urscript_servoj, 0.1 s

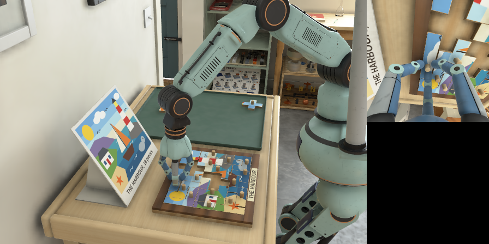R joints -48 46 82 -7 47 -118, 382 438 36, 0 1 -100, -98 18 0, 19, tips 0 -18 146, 15 8 146, -16 9 146. Torso joints 291. Base. Camera 8 1284 729, 33 -81 -48, -93 -38 -1
servoj([-0.8298, 0.8028, 1.4341, -0.1165, 0.8209, -2.0583])
rq_move(221)
set_thumb([0.000, -0.018, 0.146])
set_index([0.015, 0.008, 0.146])
set_middle([-0.016, 0.009, 0.146])
set_torso([0.291])
set_base([0.000, 0.000, 0.0000])

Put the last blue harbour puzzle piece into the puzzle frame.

rq_move(216)
set_thumb([0.000, -0.019, 0.146])
set_index([0.016, 0.009, 0.147])
set_middle([-0.017, 0.010, 0.147])
